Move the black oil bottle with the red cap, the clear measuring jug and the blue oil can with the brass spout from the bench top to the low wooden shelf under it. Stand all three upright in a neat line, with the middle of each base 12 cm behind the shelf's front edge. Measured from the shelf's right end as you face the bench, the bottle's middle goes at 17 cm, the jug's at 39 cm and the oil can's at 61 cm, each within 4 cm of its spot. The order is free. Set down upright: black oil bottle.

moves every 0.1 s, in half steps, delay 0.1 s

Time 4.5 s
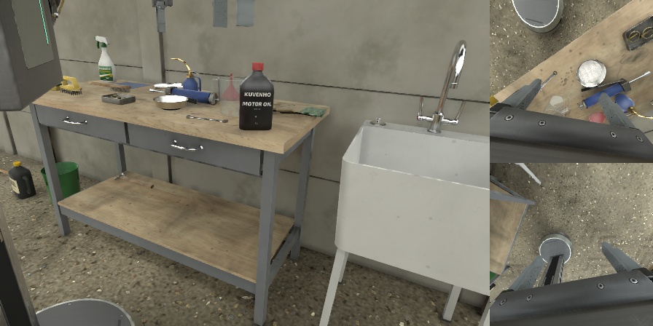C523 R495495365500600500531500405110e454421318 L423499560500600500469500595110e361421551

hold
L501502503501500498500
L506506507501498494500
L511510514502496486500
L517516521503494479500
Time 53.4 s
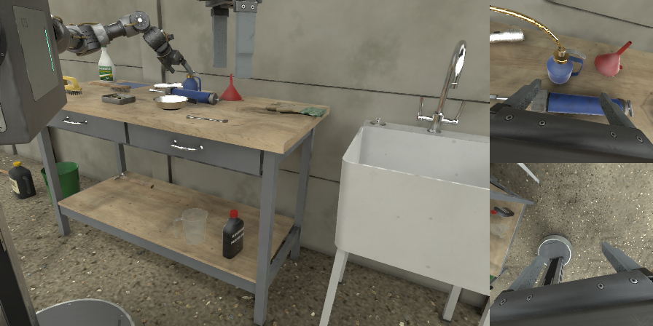C523 R495510365500600500531500405110e454436318 L426543635539570560584499446110e343509576

L492498514
hold
hold
hold
L507512510
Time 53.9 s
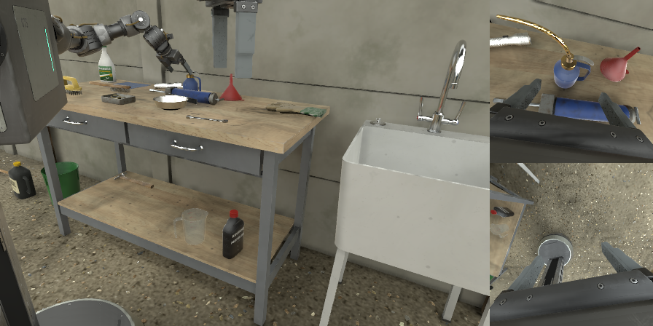C523 R495510365500600500531500405110e454436318 L424543638536570561586500449110e343509576

L513524524
L522540539
L526548549503500499500
L528552550
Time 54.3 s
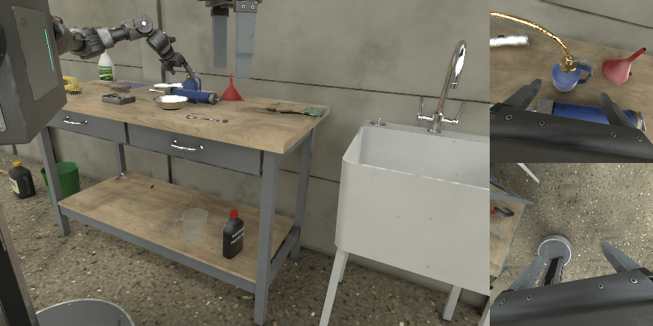C523 R495510365500600500531500405110e454436318 L427548643536571561586500449110e347513576

L527548547
L526542540
L522538534
L517532530
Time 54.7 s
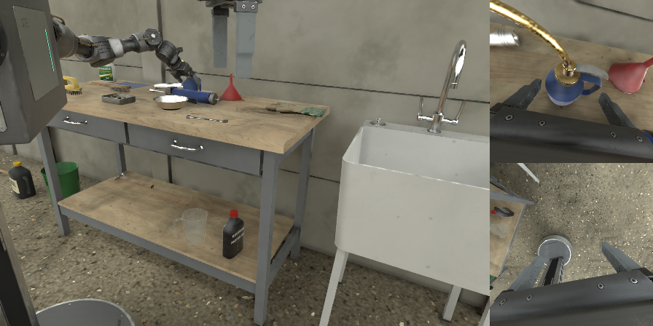C523 R495510365500600500531500405110e454436318 L433558653537570561586500449110e356519575

L513526524
L511520518
L509516513
L506508507
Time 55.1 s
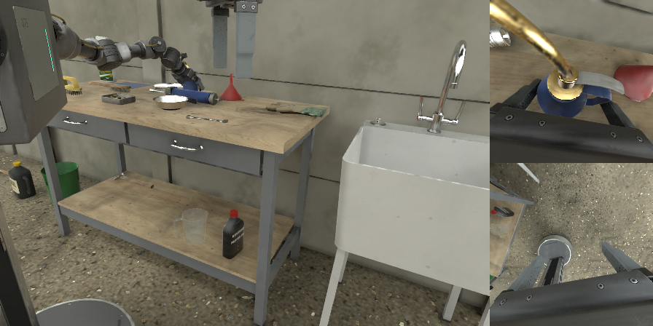C523 R495510365500600500531500405110e454436318 L436565659537570561586500449110e363522574

hold
hold
L497498501500500500460
L500498500500500500460
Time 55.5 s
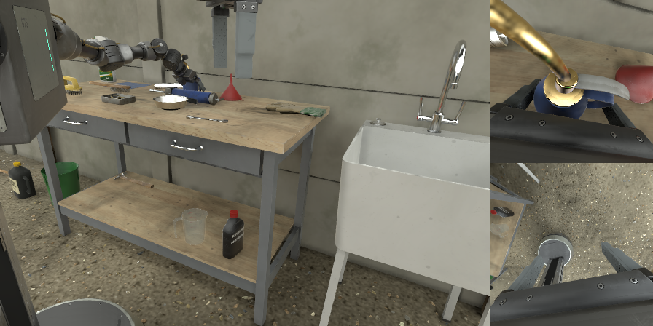C523 R495510365500600500531500405110e454436318 L437566660537570562586500448110e365522574

L500500500500500500460
L501500498500502500460
L500500500500500500490
L500500500500500500490
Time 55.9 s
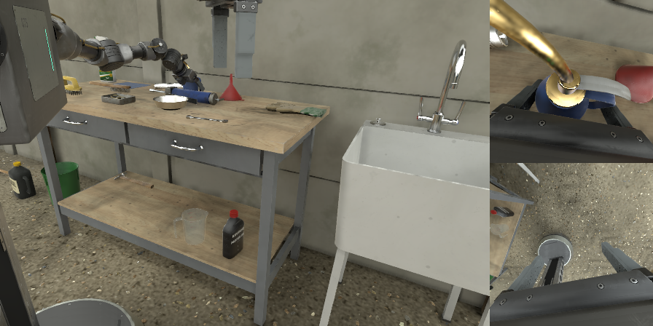C523 R495510365500600500531500405110e454436318 L437566660537570562586500448102e365522574

L500500500500500500490
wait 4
L500490500
L500478500
L500458500
L499446497
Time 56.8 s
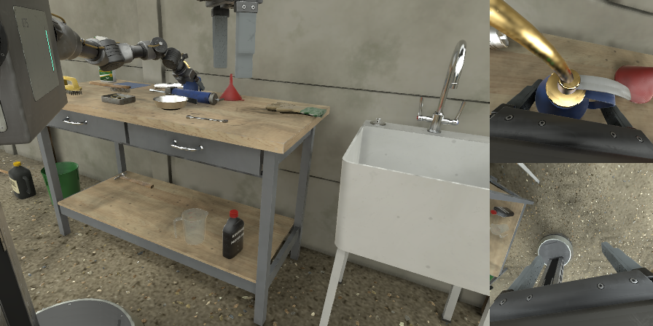C523 R496510366500600500531500405110e454436318 L437564660537570561586500448102e365521574

L499444497
L501456498
L501476498
hold
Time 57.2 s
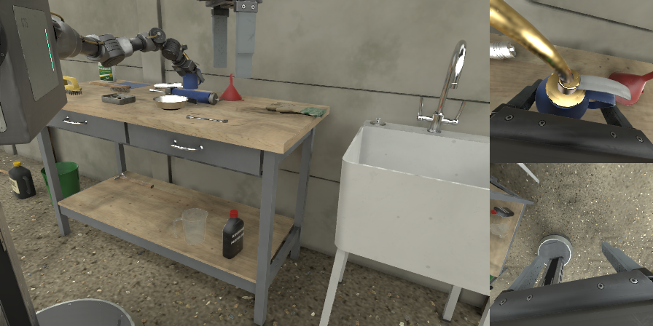C523 R495510365500600500531500405110e454436318 L437554660537570561586500448102e365517575

hold
hold
hold
hold
hold
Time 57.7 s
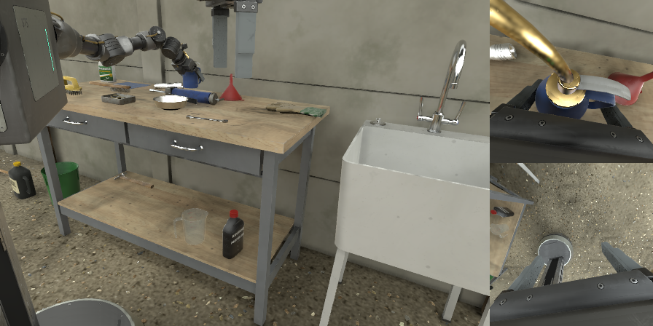C523 R496510365500600500531500405110e454436318 L437553660537570561586500448102e365517575

L499496497
hold
hold
L502484492500506500500
L503470484500512500500
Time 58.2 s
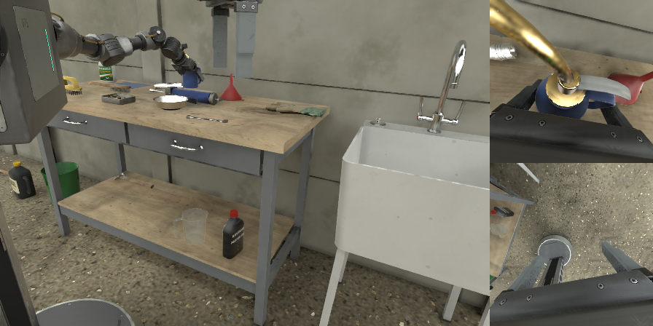C523 R496510366500600500531500405110e454436318 L437553659537570561585500448102e365517575

L505448469500520500500
L507434455500526500500
L507426437500532500500
L504426423500536500500
